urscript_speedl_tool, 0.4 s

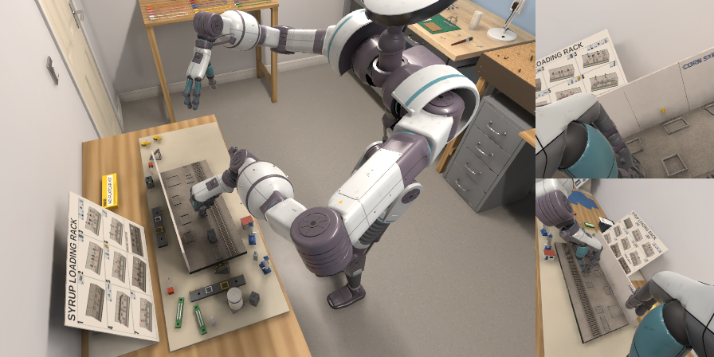R -251 794 1164, -1 100 0, -44 -1 -90, 119, tips 21 -14 152, 30 130 154, 6 130 155. L -241 1004 791, -26 96 7, 87 20 46, 6, tips 22 -38 153, 24 -74 156, 9 -55 81. Base. Camera 1958, -1 74 68, 100 1 0

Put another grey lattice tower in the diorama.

speedl(in_tool([0.000, 0.000, 0.000, 0.00, 0.00, 0.00]), a=5) # right
rq_move(0) # right
set_thumb([0.000, 0.000, 0.000]) # right
set_index([0.000, 0.000, 0.000]) # right
set_middle([0.000, 0.000, 0.000]) # right
speedl(in_tool([-0.008, 0.002, 0.004, 0.00, 0.00, 0.00]), a=5) # left
rq_move(255) # left
set_thumb([0.000, 0.000, 0.000]) # left
set_index([0.000, 0.000, 0.000]) # left
set_middle([0.000, 0.000, 0.000]) # left
set_base([0.000, 0.000, 0.000])
